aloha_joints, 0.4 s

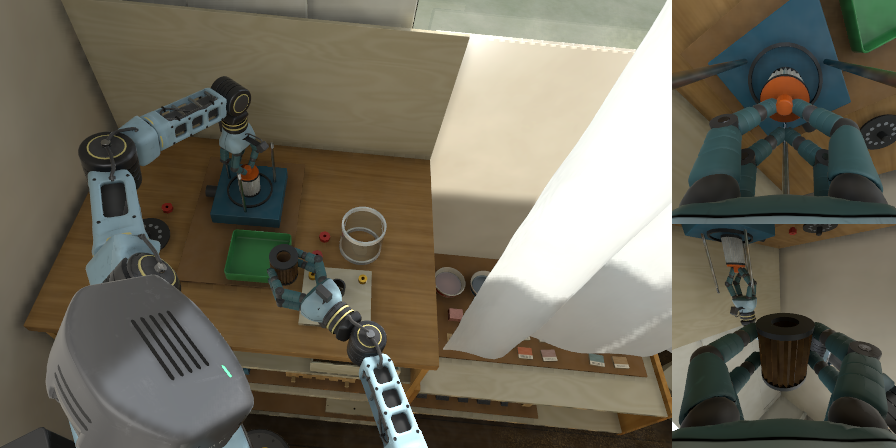R joints 52 5 -84 83 -34 28 -5, 324 274 220, -25 97 0, -97 -25 0, 48, tips 19 -31 130, 19 33 131, -19 33 131, -19 -32 131. L joints 40 88 -49 69 91 -81 6, 382 637 141, 0 0 -100, -90 -43 0, 10, tips 19 13 129, 19 -12 130, -19 -3 131, -19 5 130. Torso joints 783. Base. Camera 137 -150 1052, 33 46 -82, 86 -51 5
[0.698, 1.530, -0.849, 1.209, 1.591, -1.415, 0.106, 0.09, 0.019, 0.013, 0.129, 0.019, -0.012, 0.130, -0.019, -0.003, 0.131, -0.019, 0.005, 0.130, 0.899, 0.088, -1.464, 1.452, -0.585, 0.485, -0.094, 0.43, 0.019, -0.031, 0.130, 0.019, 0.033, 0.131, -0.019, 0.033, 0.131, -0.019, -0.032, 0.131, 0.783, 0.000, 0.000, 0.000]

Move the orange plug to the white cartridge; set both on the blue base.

[0.691, 1.523, -0.853, 1.203, 1.590, -1.404, 0.104, 0.00, 0.019, -0.006, 0.120, 0.019, 0.018, 0.113, -0.019, 0.025, 0.111, -0.019, -0.022, 0.112, 0.899, 0.085, -1.463, 1.446, -0.584, 0.488, -0.094, 0.30, 0.019, 0.000, 0.119, 0.019, -0.013, 0.109, -0.019, -0.013, 0.109, -0.019, 0.013, 0.109, 0.783, 0.000, 0.000, 0.000]
